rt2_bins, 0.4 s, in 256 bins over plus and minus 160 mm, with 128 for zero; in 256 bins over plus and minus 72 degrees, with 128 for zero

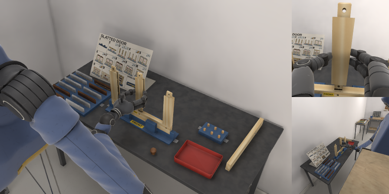R 738 -158 208, 100 3 0, 3 -100 1, 42, tips 0 -32 176, 15 32 177, -15 32 177. Base. Camera -350 -1003 1331, 62 45 -64, 59 -80 0

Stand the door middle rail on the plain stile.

0 128 128 114 129 127 128 209 128 128 128 128 128 128 128 128 128 128 128 128
